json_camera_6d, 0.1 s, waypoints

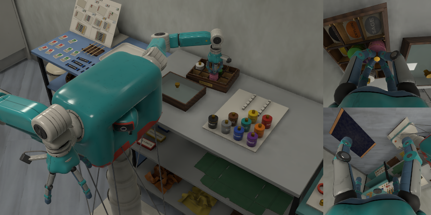R -246 198 1018, 3 76 65, 60 -53 59, 126, tips 0 -73 123, 72 0 123, 0 72 123, -72 0 123. L 288 -200 2096, 2 76 65, 5 65 -76, 10, tips 0 12 123, 12 0 122, 0 -12 123, -11 0 123. Base. Camera 2109, -3 -76 -65
{"right": {"position": [-0.246, 0.198, 1.018], "rotation": [-0.796, -0.374, 0.476, 0.605, -0.530, 0.594], "gripper": 0.126, "thumb": [0.000, -0.073, 0.123], "index": [0.072, 0.000, 0.123], "middle": [0.000, 0.072, 0.123], "ring": [-0.072, 0.000, 0.123]}, "left": {"position": [0.288, -0.200, 2.096], "rotation": [0.998, -0.051, 0.025, 0.052, 0.646, -0.762], "gripper": 0.010, "thumb": [0.000, 0.012, 0.123], "index": [0.012, 0.000, 0.122], "middle": [0.000, -0.012, 0.123], "ring": [-0.011, 0.000, 0.123]}, "base": [0.000, 0.000, 0.000]}

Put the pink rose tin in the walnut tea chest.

{"right": {"position": [-0.246, 0.199, 1.018], "rotation": [-0.796, -0.375, 0.476, 0.605, -0.530, 0.594], "gripper": 0.126, "thumb": [0.000, -0.073, 0.123], "index": [0.072, 0.000, 0.123], "middle": [0.000, 0.072, 0.123], "ring": [-0.072, 0.000, 0.123]}, "left": {"position": [0.288, -0.193, 2.101], "rotation": [0.998, -0.061, 0.018, 0.053, 0.643, -0.764], "gripper": 0.000, "thumb": [0.000, -0.001, 0.115], "index": [-0.006, 0.000, 0.112], "middle": [0.000, 0.008, 0.111], "ring": [0.009, 0.000, 0.111]}, "base": [0.000, 0.000, 0.000]}
